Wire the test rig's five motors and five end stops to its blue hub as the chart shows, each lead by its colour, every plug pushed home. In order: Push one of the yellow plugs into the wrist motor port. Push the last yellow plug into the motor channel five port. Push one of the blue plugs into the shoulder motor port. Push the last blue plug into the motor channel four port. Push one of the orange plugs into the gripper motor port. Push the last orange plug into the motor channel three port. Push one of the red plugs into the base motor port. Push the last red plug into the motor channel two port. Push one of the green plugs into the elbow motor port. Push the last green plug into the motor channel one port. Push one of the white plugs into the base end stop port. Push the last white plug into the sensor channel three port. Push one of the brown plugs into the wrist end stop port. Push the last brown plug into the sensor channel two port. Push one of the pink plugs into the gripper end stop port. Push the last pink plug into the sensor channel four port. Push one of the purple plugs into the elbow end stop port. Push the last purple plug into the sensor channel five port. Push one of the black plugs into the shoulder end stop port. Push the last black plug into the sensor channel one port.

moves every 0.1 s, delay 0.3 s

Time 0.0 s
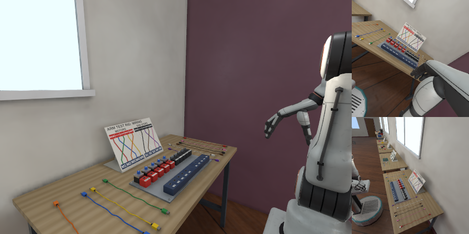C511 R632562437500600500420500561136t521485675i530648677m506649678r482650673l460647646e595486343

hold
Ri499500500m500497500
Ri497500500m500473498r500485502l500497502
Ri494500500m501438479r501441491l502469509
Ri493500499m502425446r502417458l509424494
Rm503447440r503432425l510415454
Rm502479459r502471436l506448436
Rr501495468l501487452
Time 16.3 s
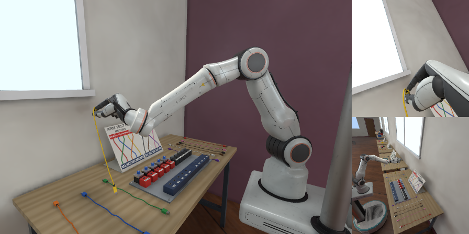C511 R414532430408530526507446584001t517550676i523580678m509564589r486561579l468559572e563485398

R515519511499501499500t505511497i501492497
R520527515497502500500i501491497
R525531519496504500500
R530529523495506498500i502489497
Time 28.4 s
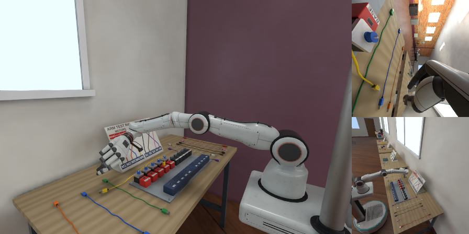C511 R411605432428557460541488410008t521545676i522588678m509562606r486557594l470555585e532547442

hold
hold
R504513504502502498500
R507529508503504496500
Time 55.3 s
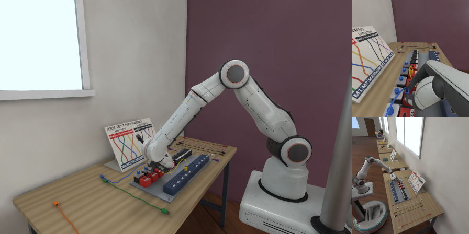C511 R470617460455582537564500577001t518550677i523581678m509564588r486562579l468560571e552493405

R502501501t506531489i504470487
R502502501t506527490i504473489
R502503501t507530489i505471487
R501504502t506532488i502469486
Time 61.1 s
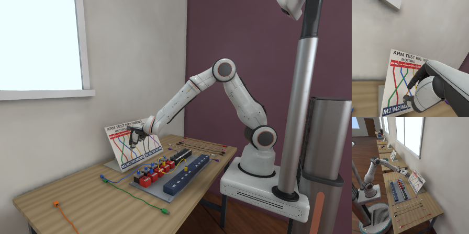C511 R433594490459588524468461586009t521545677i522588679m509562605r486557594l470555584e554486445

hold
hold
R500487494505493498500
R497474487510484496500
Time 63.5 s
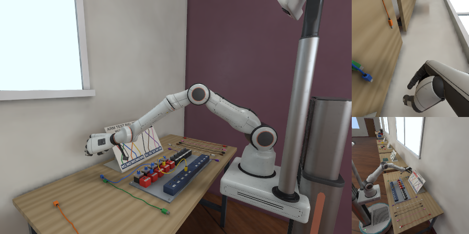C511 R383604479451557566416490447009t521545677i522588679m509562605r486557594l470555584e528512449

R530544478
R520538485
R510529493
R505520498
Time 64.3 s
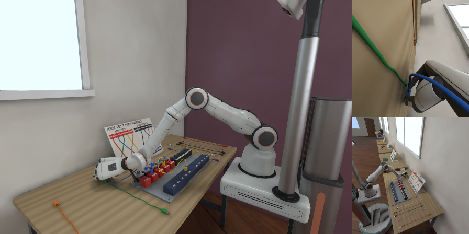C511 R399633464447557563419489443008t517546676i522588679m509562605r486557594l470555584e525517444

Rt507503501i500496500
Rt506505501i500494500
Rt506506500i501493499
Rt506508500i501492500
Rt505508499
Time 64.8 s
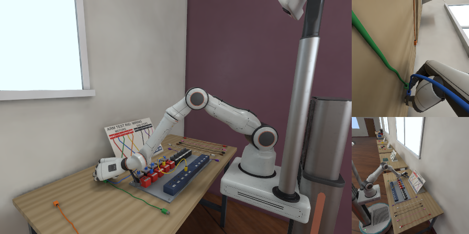C511 R399633463447556564419489443008t516546676i522588679m509562605r486557594l470555584e525517444

Rt505507499i501492499
Ri501492497
Rt505512497i502486495m500500497r500501497l500501497
Rt506518494i504480492m500499495r500500496l501500496
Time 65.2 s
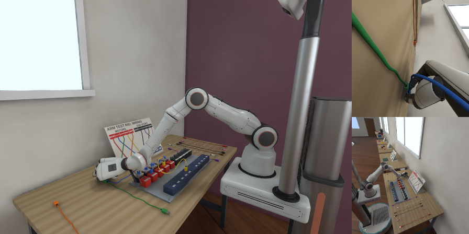C511 R399633463447556563419489442000t517551677i522582680m509562605r486557594l470555584e525517444

Rt506518494i504479492r500500496l501501496
Rm500500495r500500496l501501496
Rm500500496r500500496
Rm500500496r500500496l500501497
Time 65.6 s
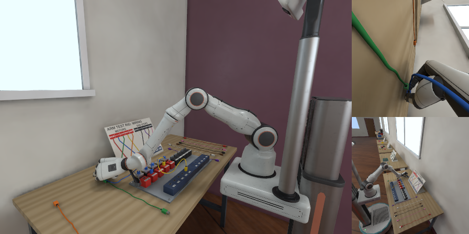C511 R399633463447556563419488442000t518554676i523582679m509562601r486557591l470556581e525517444

Rm500500496r500501496l500501497
hold
R504503501t505520493i504476491m500500496r499501496l500501497
R507492501t505522492i504473490m500500496l500501497
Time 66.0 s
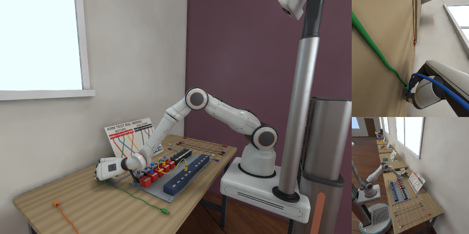C511 R399633463447556563419488442000t518554676i523582679m509562596r486557586l470557577e525517444

R511477501t505522492m500501496r499501497
R517460502500497501500t505524492i505473490r500502498
R527452503499494503500m500502498l500501499
R540448505498489506500
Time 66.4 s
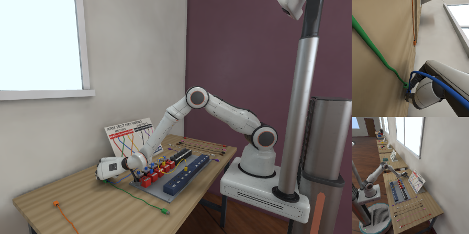C511 R400631463447557563419489443000t518553676i523580679m509562591r486558581l469559573e526516444

R549447506497485507500r499502499
R556450507496483506500
R557455507494482505500
R556464507493481502500
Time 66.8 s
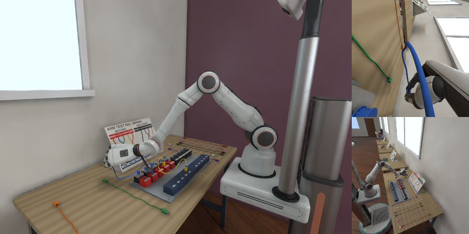C511 R410613463438554557426484435000t518553676i524580679m509564589r486560580l469560572e538499447

R553472507492480499500
R553477507493479497500
R550482507494479494500
R547486507496479491500
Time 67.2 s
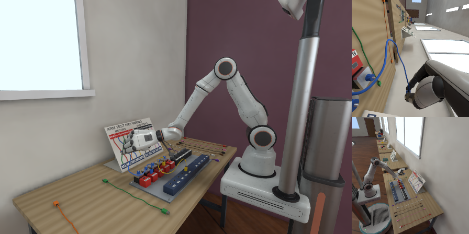C511 R436593463420552530450472418000t518553676i524580679m509565589r485561579l469560572e560483454

R546488506499478488500
R546491506502477484500
R545493506505475482500
R544497504510473478500
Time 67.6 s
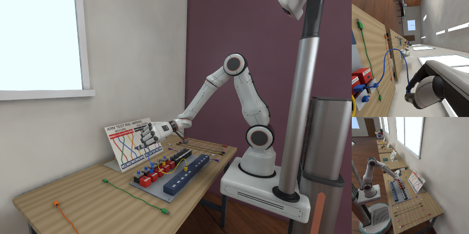C511 R455586463419558504473468409000t518553676i524580679m509565589r485561579l469560572e573478459

R545500503515471474500
R542503502520470472500
R539507501523470471500
R533512498525472472500
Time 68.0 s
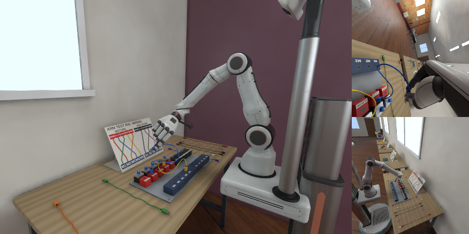C511 R479585462443580481505480402000t518553676i524580679m509565589r485561579l469560572e578477460

R530516497527473472500
R529518496528474473500
R529520495528475474500t507524491i503474489
R523527495523480479500
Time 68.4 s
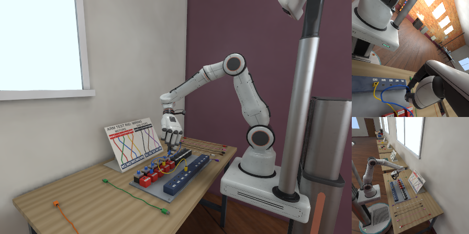C511 R497590462488599495543501410000t518553676i524580679m509565589r485561579l469560572e571478457

R515537497515486486500
R510540499508492492500
R505534499
R502520499
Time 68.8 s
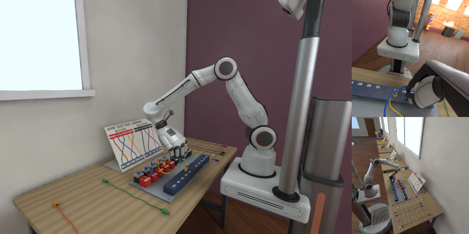C511 R509601462519593531572508431000t518553676i524580679m509565589r485561579l469560572e558484450

hold
R501499500
Rt505517495i501482493
Rt505511497i501487496
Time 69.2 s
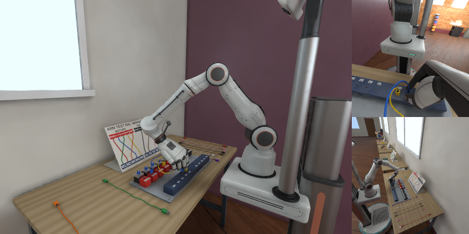C511 R511613462523591536575507435000t518553676i524580679m509565589r485561579l469560572e548490448

Rt505512497
hold
hold
hold
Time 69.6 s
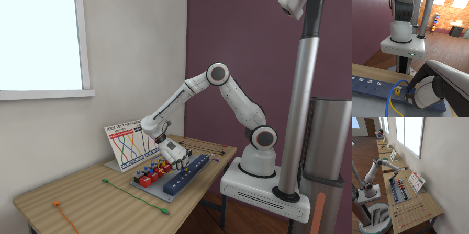C511 R511613462522591535575507435000t519552677i523580679m509564589r485561579l469560572e549490448

R501500498502500499500
R501501497504500498500
R501503498504500498500
R501503500t502513496
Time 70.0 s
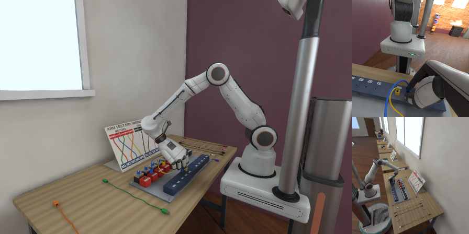C511 R511613461522591535575507435000t520552677i524580679m509564589r485561579l469560572e549490448

R501504500
R502503500
R501504501
R501504501t503515496i502484494
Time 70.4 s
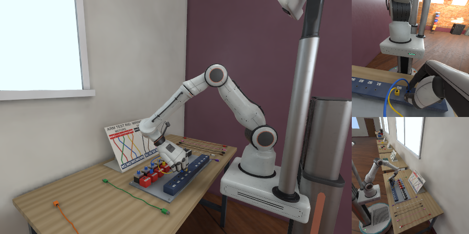C511 R511615461525589539575508435000t519552677i524580679m509564589r485561579l469560572e546491447

Rt503517495i502482493
Rt503519494i503479492
Rt503522492i503478491
Rt504525491i504476490
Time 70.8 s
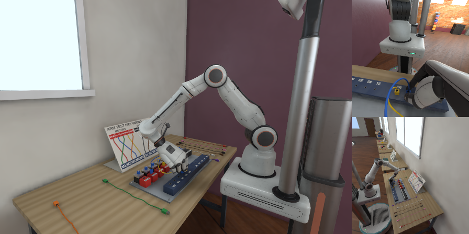C511 R511616461525589540575508435000t519552677i524580679m509564589r485561579l469560572e546492447

R501501501t505529489i505471488
R501503501t506532488i506469486
R501504501i506468486
R501504501
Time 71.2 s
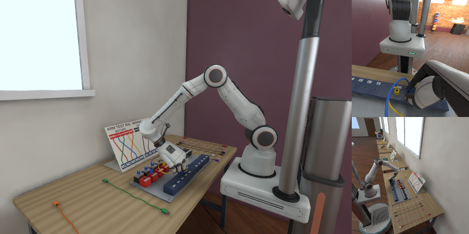C511 R511616461524589540576508435000t519552677i523580679m509564589r485561579l469560572e546492447

Rt506532487
hold
hold
R502497501
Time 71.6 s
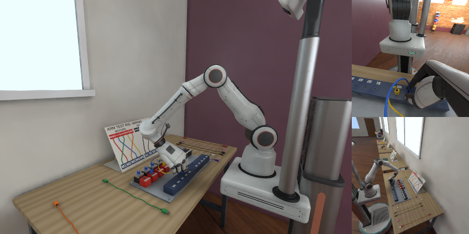C511 R511616461524589540576508435000t519552677i524579679m509564589r485561579l469560572e545492447

R502493501
R503493500t506529489i505470487
R504495499t506530488i505469486
R503501499t506529489i506470487
